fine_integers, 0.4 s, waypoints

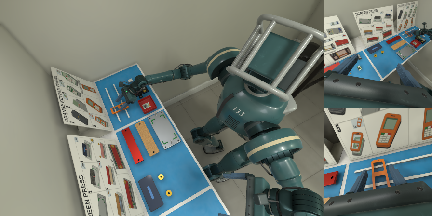R 641 -315 47, 80 19 -57, 23 -97 0, 60. L 280 321 332, 71 -34 -62, -49 -87 -8, 110. Base. Camera 430 344 988, -4 -51 -86, -97 22 -9
64098,-31528,4700,-26718,-3088,-14017,6042,28004,32137,33170,25922,-7385,12905,11000,0,0,0

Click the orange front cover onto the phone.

64802,-31437,2541,-26712,-3083,-14017,6042,28002,32145,33171,25926,-7383,12906,11000,-5,-22,-2
